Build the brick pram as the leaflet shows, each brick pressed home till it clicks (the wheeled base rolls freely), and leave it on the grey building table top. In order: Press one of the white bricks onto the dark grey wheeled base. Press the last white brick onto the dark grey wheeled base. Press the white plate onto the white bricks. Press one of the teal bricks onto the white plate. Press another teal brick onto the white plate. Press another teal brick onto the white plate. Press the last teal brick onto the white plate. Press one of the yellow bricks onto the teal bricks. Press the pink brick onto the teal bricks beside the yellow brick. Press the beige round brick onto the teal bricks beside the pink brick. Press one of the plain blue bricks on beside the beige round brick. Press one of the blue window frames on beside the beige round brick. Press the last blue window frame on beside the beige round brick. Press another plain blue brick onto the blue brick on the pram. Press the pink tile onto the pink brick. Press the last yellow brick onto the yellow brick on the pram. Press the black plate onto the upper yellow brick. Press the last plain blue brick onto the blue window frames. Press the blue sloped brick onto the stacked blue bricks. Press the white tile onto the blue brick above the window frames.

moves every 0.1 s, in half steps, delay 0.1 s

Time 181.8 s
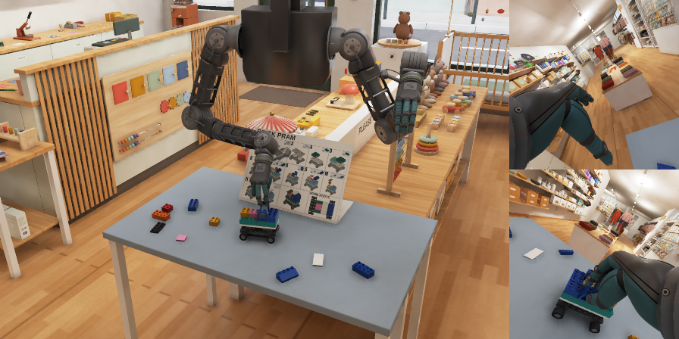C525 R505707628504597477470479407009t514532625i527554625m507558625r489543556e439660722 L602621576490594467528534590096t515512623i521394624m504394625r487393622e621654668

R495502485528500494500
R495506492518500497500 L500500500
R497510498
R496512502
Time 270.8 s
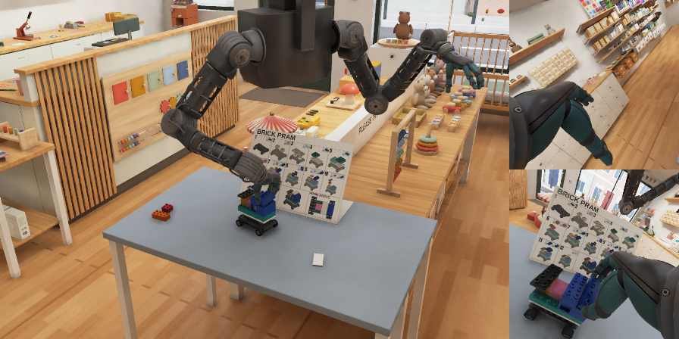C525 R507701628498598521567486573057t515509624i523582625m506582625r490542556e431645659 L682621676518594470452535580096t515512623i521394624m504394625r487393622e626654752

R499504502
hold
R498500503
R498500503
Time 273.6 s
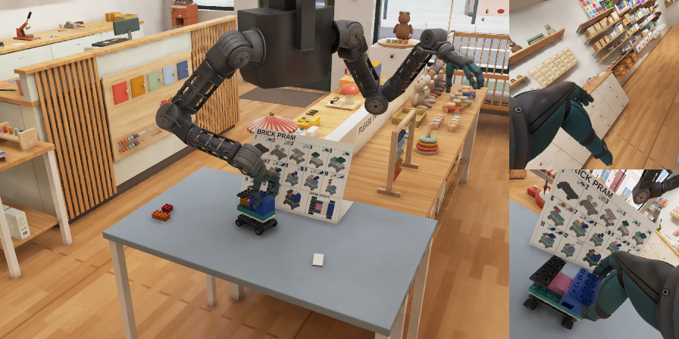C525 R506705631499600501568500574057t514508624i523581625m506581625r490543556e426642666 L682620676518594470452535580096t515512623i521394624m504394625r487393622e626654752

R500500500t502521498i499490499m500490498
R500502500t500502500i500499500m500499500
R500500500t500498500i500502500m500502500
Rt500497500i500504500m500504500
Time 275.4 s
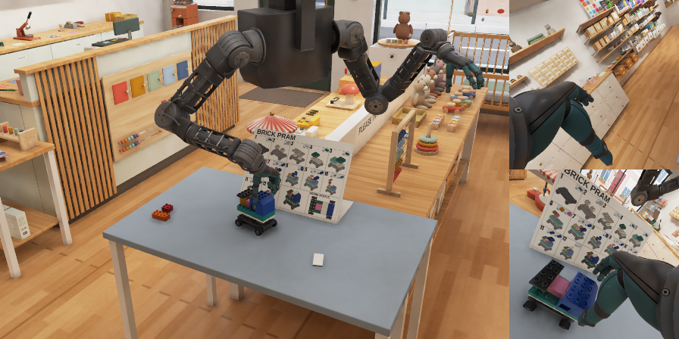C525 R506701631499600501568500573076t515496624i521599626m505577621r490540566e425641666 L682621676518594470452535580096t515512623i521394624m504394625r487393622e626654752

Ri498503499m500488471
Ri498501499m501497489
Rm501498494
hold
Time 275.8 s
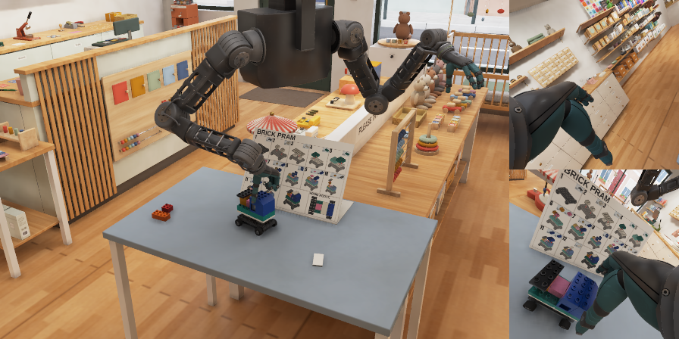C525 R506701631499600501568500573072t515488623i516604624m505545578r490540566e425641666 L682621676518594470452535580096t515512623i521394624m504394625r487393622e626654752

hold
R510488487500506500500t500508501i500497500
R525480471500514500500t500516501i500489500
R546484449500524500500t500515499
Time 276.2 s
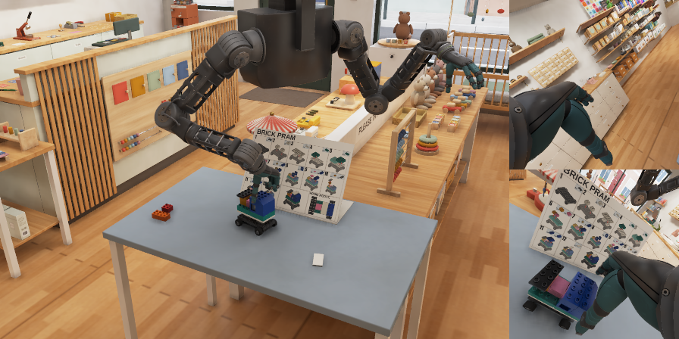C525 R507700630499600501569500572067t515489623i515600626m506543575r490540566e425641665 L682621676518594470452534580096t515512623i521394624m504394625r487393622e626654752

R560496434500532500500t500512494i500494498
R570504421498536499500t500512487i500492488e565542472
R573508416498538499500t501511484i501489482e570542471
R575514417498540499500t501507489i501490484e573538470
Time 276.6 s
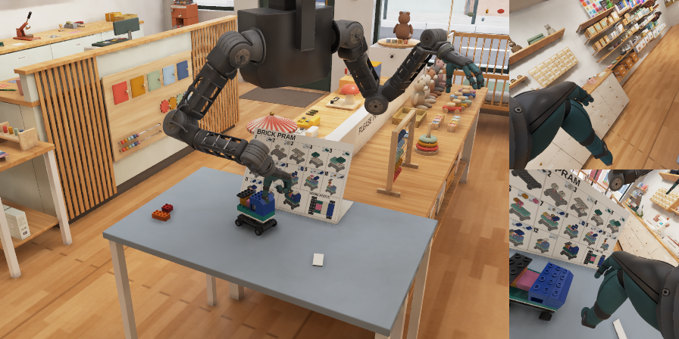C525 R518698617499600501582500557041t515509618i515587623m506543575r490540566e435648659 L682621676518594470452535580096t515512623i521394624m504394625r487393622e626654752

R573522416498540499500t500505494i500498492e573534470
R572532418498540499500t499499500i499501500 L500500500
R570542421497540501500t500506499i501494499m500500498r500500499
R564556427497540501500t500501500i500497500m500500499r500500501
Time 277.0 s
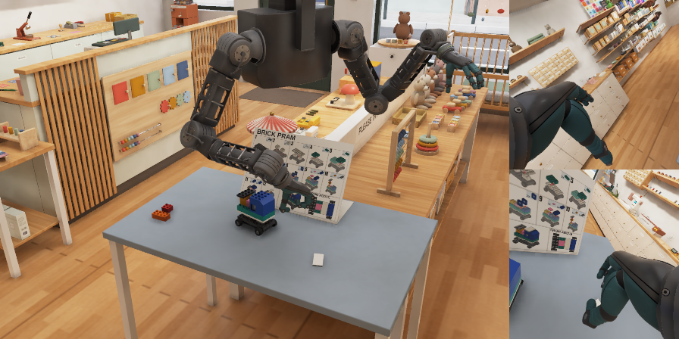C525 R534702600500600502595500531029t516517607i516578608m506543575r490540566e450655653 L682621676518594470452535580096t515512623i521394624m504394625r487393622e626654752

R556570436497538501500t501505498i501497499r500500499
R544582447498538499500t500499499i500501500m500500501r500500501
R534586460496536500500t500499500i500501500
R519582477496532500500
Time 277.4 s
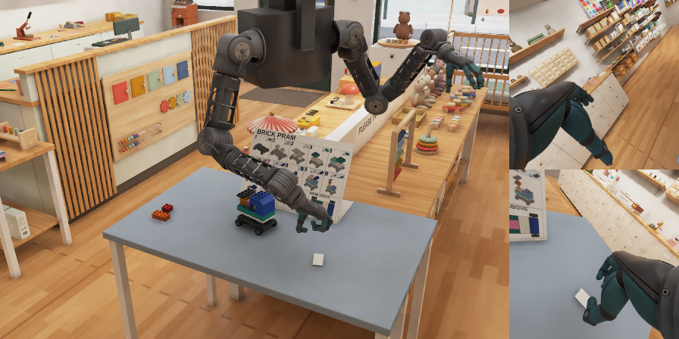C525 R546716586500600502600500504023t516520606i517575607m506543574r490540565e464658649 L682621676518594470452535580096t515512623i521394624m504394625r487393622e626654752

R510574487497526501500
R501560494497520501500
R500544496498514499500
R498524499498508499500
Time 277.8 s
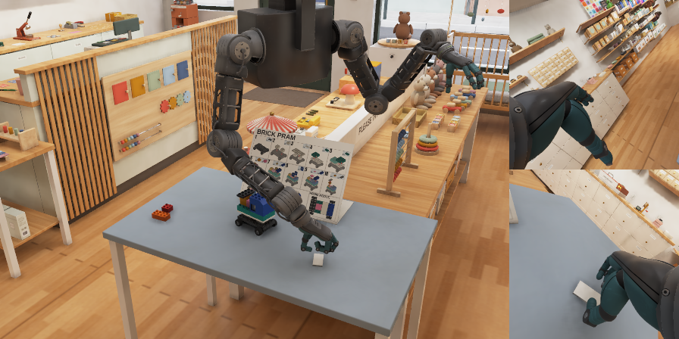C525 R549731583500600501599500485025t516519607i516575607m506543574r490540566e471660651 L682621676518594470452535580096t515512623i521394624m504394625r487393622e626654752

R500510500
hold
hold
hold
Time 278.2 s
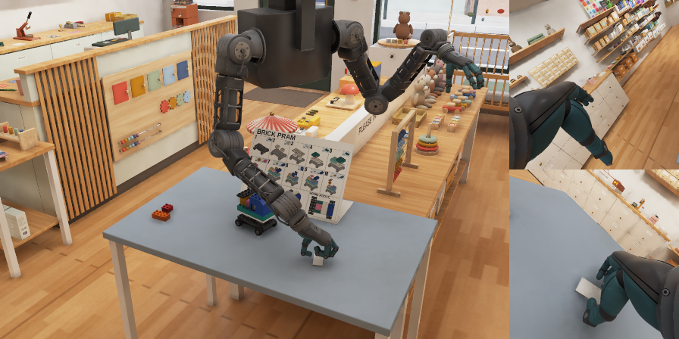C525 R549734582500600500598500482025t516519607i516575607m506543574r490540566e472661652 L682621676518594470452535580096t515512623i521394624m504394625r487393622e626654752

R499504502
R497510501
R499512502500502500500
R500512500
R500512500
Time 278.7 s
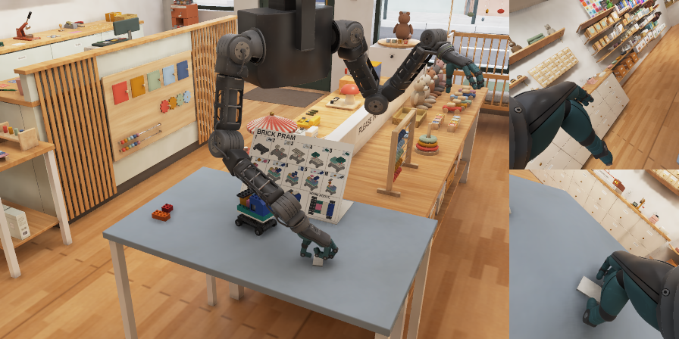C525 R549736583500600500598500481025t516519607i516575607m506543574r490540566e472661652 L682621676518594470452535580096t515512623i521394624m504394625r487393622e626654752

R501512498
R500512500
R500512500
R500512500
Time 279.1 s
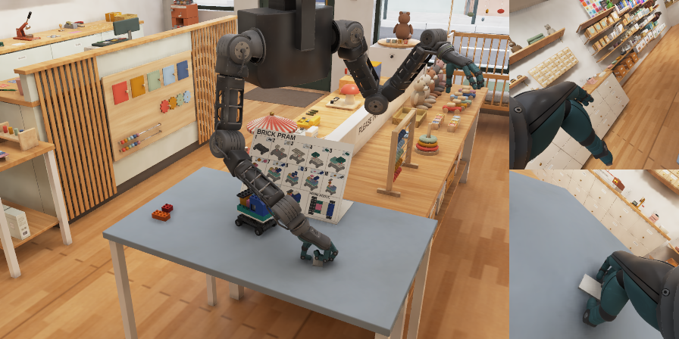C525 R549738582500600500598500481025t516519607i516575607m506543574r490540566e473661652 L682621676518594470452535580096t515512623i521394624m504394625r487393622e626654752

R499500502
hold
hold
hold
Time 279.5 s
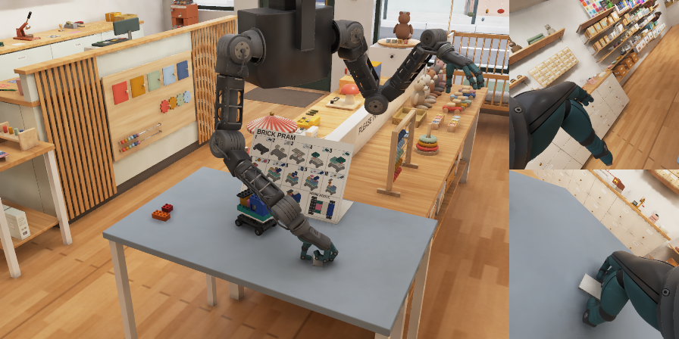C525 R549738583500600500598500481026t516519607i516575607m506543574r490540566e473661652 L682621676518594470452535580096t515512623i521394624m504394625r487393622e626654752

hold
Ri500501501
Rt501505500i501496501
hold
Ri500495500
Ri500495500
Ri500495500
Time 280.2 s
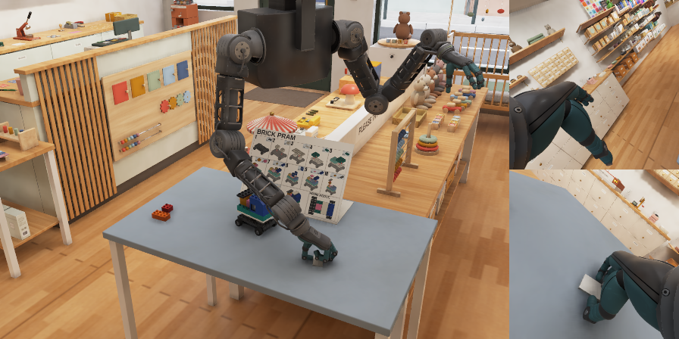C525 R549738582500600500598500481019t517523607i517572608m506543574r490540566e473661652 L682621676518594470452535580096t515512623i521394624m504394625r487393622e626654752

Rt500502500i501495500
Rt500503499i500498500
Rt500501499i500498499m500500499r500500499
Rt500504498i501495498m500500497r500500497
Rt500507498i501492497
